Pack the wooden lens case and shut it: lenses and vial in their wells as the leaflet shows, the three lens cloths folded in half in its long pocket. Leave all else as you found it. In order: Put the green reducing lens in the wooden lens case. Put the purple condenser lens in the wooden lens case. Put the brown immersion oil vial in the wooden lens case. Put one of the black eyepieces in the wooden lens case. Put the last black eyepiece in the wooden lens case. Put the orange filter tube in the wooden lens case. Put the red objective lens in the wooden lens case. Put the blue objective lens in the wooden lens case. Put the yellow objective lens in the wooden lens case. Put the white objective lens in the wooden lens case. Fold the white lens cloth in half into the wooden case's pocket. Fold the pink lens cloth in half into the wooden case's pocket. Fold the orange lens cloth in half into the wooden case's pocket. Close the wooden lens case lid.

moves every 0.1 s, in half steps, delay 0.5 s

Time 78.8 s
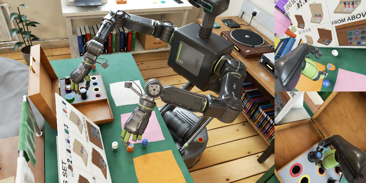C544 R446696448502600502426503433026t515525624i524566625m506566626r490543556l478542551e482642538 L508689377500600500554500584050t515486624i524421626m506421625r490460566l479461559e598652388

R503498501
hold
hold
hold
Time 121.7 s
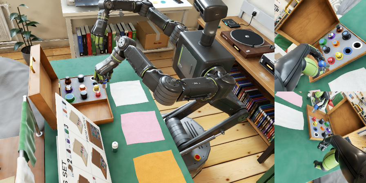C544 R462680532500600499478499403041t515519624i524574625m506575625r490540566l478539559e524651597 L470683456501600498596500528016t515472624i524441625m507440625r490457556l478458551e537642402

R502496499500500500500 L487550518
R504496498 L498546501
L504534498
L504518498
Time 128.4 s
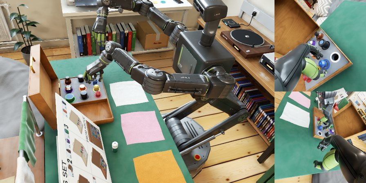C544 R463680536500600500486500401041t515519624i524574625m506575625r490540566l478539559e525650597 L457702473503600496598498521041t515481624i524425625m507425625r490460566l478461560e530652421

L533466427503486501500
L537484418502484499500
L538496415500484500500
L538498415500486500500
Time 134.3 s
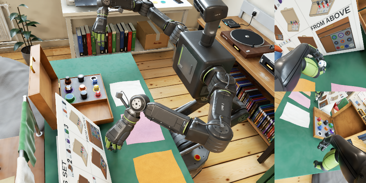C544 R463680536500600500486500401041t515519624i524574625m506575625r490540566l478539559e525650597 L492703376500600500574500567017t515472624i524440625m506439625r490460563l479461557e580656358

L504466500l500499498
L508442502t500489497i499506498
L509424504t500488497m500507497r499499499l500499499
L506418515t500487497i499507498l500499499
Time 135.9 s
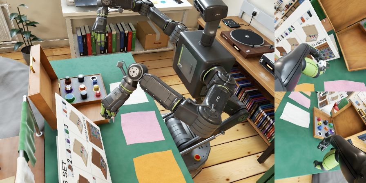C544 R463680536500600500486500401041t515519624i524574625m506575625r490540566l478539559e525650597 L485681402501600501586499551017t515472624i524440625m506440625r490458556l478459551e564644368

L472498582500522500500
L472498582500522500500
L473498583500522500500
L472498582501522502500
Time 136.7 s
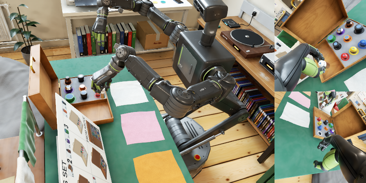C544 R463680536500600500486500401041t515519624i524574625m506575625r490540566l478539559e525650597 L471681438503600500598497520017t515472624i524440625m506440625r490458556l478459551e544643388

L472498582501520502500
L472498582500518500500
L474502581500514500500
L476518573501508502500
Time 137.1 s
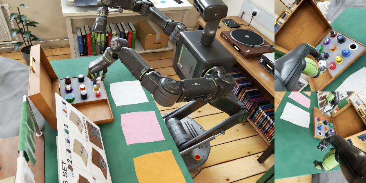C544 R463680536500600500486500401041t515519624i524574625m506575625r490540566l478539559e525650597 L464681456504600500600496504017t515472624i524440625m506440625r490458556l478459551e537643402

L482538558
L489552534
L497552511
L502540499
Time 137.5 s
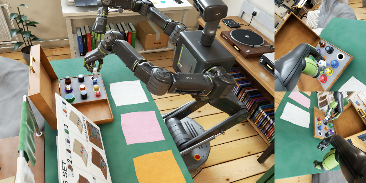C544 R463680536500600500486500401041t515519624i524574625m506575625r490540566l478539559e525650597 L457681474504600499599496489017t515472624i524440625m506440625r490458556l478459551e531644418

L503526496
L504512498
hold
hold
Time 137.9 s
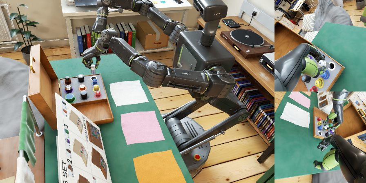C544 R463680537500600500486500401041t515519624i524574625m506575625r490540566l478539559e525650597 L453690485504600499599496487017t515472624i524440625m506440625r490458556l478459551e529649426

hold
L502500499501500497500t501486496i500505499m499508497r500499500
L500504500
L501506502501500497500
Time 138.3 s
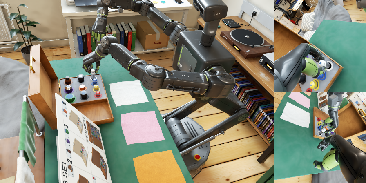C544 R463680536500600500486500401041t515519624i524574625m506575625r490540566l478539559e525650597 L454696485503600499599497487017t515472624i524440625m506440625r490458556l478459551e529651425

L502504499
L504506498
L504508498
L504510498
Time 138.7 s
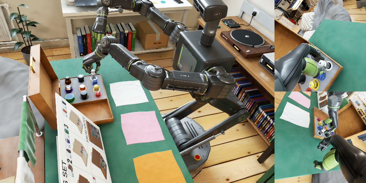C544 R463680536500600500486500401041t515519624i524574625m506575625r490540566l478539559e525650597 L453696485505600500599495487016t515471624i524440626m505439625r490457556l478459551e529652426

L502510499
L502510499
L502508499
L504504498
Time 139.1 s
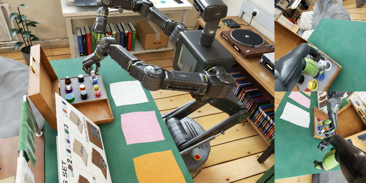C544 R463680536500600500486500401041t515519624i524574625m506575625r490540566l478539559e525650597 L453698485505600500599495487016t515471624i525441626m505439626r490457556l478459551e529653426

hold
hold
L502498499
Lt499488497i498505498m500508496
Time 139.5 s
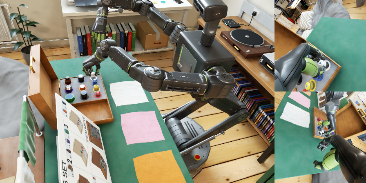C544 R463680536500600500486500401041t515519624i524574625m506575625r490540566l478539559e525650597 L453701485505600500599495487016t515471624i525441626m505439626r490457556l478459551e529654426

hold
Lt500491498i499504499m500506497
Lt500496499i500501500m500502499
Lt500501500i501499500m500499500
Lt500503500i500497500m500497500
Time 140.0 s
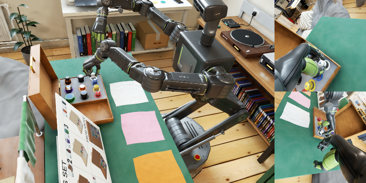C544 R463680536500600500486500401041t515519624i524574625m506575625r490540566l478539559e525650597 L453702485505600500599495487016t515471624i525441626m505439626r490457556l478459551e529655426

Lt500505500i500495500m500495500
Lt500512500i500485500m500486500r500502503l500500503
Lt500509500i500488500m501489500r500501503l500501503
Lt500504500r500502507l501502506
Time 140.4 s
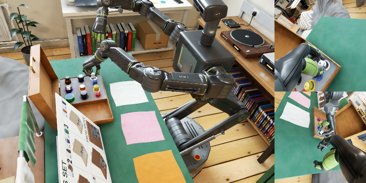C544 R463680536500600500486500401041t515519624i524574625m506575625r490540566l478539559e525650597 L453702485505600500599495487017t515472624i524440626m505439625r490457556l478459551e529655426

Lt500499500i499498500r500500504l500501503
Lt500498500r500500504l500500503
Lr500500502l500500502
Lr500500502
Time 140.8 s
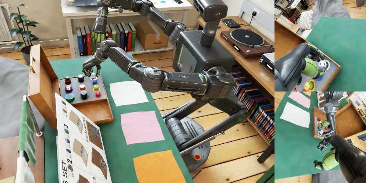C544 R463680536500600500486500401041t515519624i524574625m506575625r490540566l478539559e525650597 L453702485505600500599495487036t515480624i525430626m505429626r490458558l478459553e529655426

hold
Lr500501501l501500501
Lr500501501
L504496498
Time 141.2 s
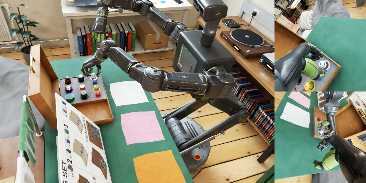C544 R463680536500600500486500401041t515519624i524574625m506575625r490540566l478539559e525650597 L453702485505600500599495487041t515481624i524426626m506425625r490459564l478460558e529655426

L504484498r500500501l500501501
L502468499
L502448499
L506434499500502500500
L521426497498506501500
L537430498501512502500
L555442497502518504500e514458456
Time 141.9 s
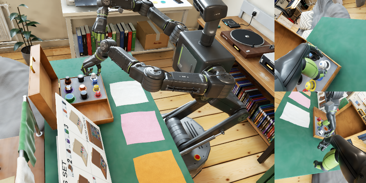C544 R463680536500600500486500401041t515519624i524574625m506575625r490540566l478539559e525650597 L453699485505600500599495487041t515481624i524426626m506425625r490460566l479461560e529653426

L569456496502520504500e518460446
L576464497501520502500
L578468496501520502500
L578468496501520502500
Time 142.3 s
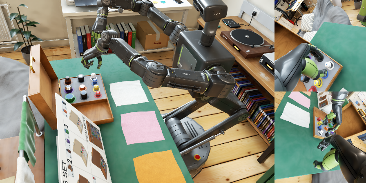C544 R463680537500600500486500401041t515519624i524574625m506575625r490540566l478539559e525650597 L457684485504600499598496482041t515481624i524426626m506425625r490460566l479461560e530646424

L576470497501520502500
L567472497501518502500
L554476498501514502500
L538484499500510500500
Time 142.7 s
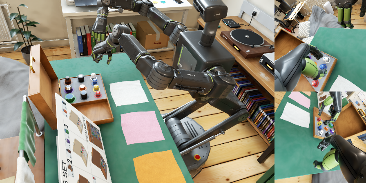C544 R463680536500600500486500401041t515519624i524574625m506575625r490540566l478539559e525650597 L472676485501600500595498468041t515481624i524426626m506425625r490460566l479461560e534639412

L527490499500506500500
L515494498
hold
hold
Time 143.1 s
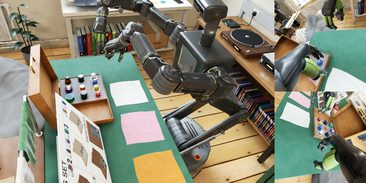C544 R463680536500600500486500401041t515519624i524574625m506575625r490540566l478539559e525650597 L486671484499600500590501456041t515481624i524426626m506425625r490460566l479461560e538636404

hold
B501503500
B503513500
B506528500
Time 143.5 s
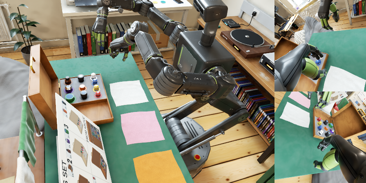C544 R463680536500600500486500401041t515519624i524574625m506575625r490540566l478539559e525650597 L489670484499600500589501454041t515481624i524426626m506425625r490460566l479461560e539635402

B509541500
B511551501
B513557501
B513558500
B513556500
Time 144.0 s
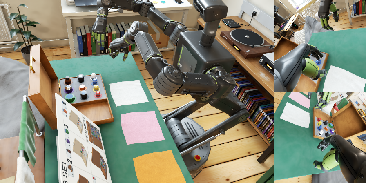C544 R463680534500600499486499401041t515519624i524574625m506575625r490540566l478539559e525650591 L489670482499600500589500454041t515481624i524426626m506425625r490460566l479461560e540635396

B511549500
B509538500
B505526500
B502511501
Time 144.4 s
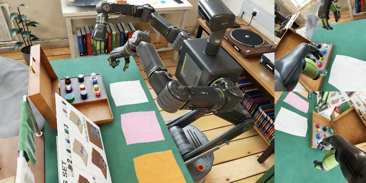C544 R465679509500600500486500401041t515519624i524574625m506575625r490540566l478539559e527650567 L491670457499600500589501454041t515481624i524426626m506425625r490460566l479461560e542635372

hold
hold
hold
hold
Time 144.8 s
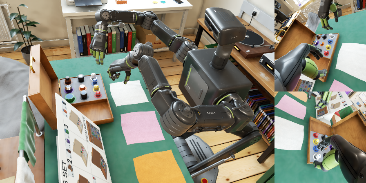C544 R466679489500600500486500401041t515519624i524574625m506575625r490540566l478539559e529650550 L493670437499600501589501454041t515481624i524426626m506425625r490460566l479461560e543635355

hold
hold
hold
hold
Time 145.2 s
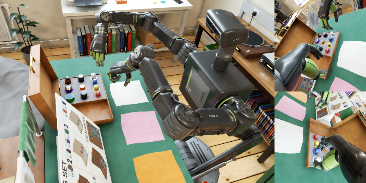C544 R466680490500600499486499401041t515519624i524574625m506575625r490540566l478539559e529650550 L493670438499600500589501454041t515481624i524426626m506425625r490460566l479461560e543635355

hold
L505498502502502499500
L513500507505504497500
L520502516508504493500e499500503
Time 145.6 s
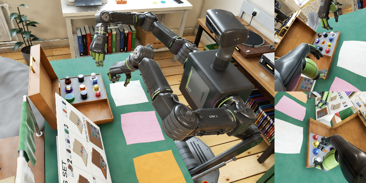C544 R466680488500600500486500401041t515519624i524574625m506575625r490540566l478539559e528650550 L493670436499600500589501454041t515481624i524426626m506425625r490460566l479461560e543635355

L528504526510506490500e501496502
L535504533516510487500e499498503
L545504539519512485500e499498503
L552502544522512481500e500500500
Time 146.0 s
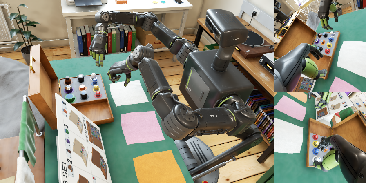C544 R466680489500600500486500401041t515519624i524574625m506575625r490540566l478539559e528650550 L493670437500600501588501453041t515481624i524426626m506425625r490460566l479461560e543636355

L561498548526512477500e499500503
L568494554530512472500e498502501
L574488555534510470500e498502501
L578482555535510465500e498502501
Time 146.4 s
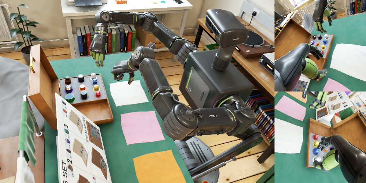C544 R466680489500600500486500401041t515519624i524574625m506575625r490540566l478539559e528650550 L500671444509599510586498448041t515481624i524426626m506425625r490460566l479461560e543635355

L583476555538508461500e497504504
L582466553539504458500e497504504
L578458550540502453500e499502503
L571450545540498448500e499500503
